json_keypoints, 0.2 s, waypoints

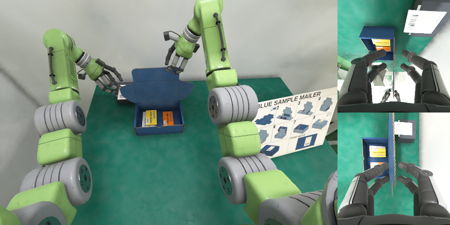R 664 -45 306, 11 41 -90, 99 2 13, 20, tips 18 -18 147, 18 18 147, -18 17 147, -18 -18 146. L 659 208 221, 1 -57 -82, 100 2 0, 34, tips 19 25 147, 18 -25 147, -18 -25 147, -18 25 147. Base. Camera 110 -3 723, 60 -3 -80, -5 -100 0
{"right": {"points": [650.2, -94.9, 414.5, 643.6, -45.6, 303.4, 683.6, -44.9, 308.7], "thumb": [18.3, -18.1, 146.5], "index": [18.4, 18.2, 146.7], "middle": [-18.4, 17.2, 147.0], "ring": [-18.4, -18.4, 146.5]}, "left": {"points": [657.5, 276.0, 319.7, 686.0, 208.6, 220.8, 631.9, 207.5, 220.8], "thumb": [18.6, 25.2, 146.8], "index": [18.4, -25.0, 146.9], "middle": [-18.4, -24.8, 146.7], "ring": [-18.4, 25.0, 146.8]}, "base": [0.0, 0.0, 0.000]}

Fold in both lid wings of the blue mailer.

{"right": {"points": [652.7, -93.1, 390.4, 653.1, -43.6, 280.4, 678.4, -43.1, 283.7], "thumb": [18.3, -9.8, 146.6], "index": [18.4, 10.3, 146.8], "middle": [-18.4, 7.8, 147.1], "ring": [-18.4, -10.5, 146.5]}, "left": {"points": [657.0, 264.5, 297.3, 685.2, 193.7, 200.7, 631.0, 192.5, 200.9], "index": [18.4, -25.1, 146.9], "middle": [-18.4, -24.9, 146.7], "ring": [-18.4, 25.1, 146.8]}, "base": [-0.1, 0.0, 0.000]}
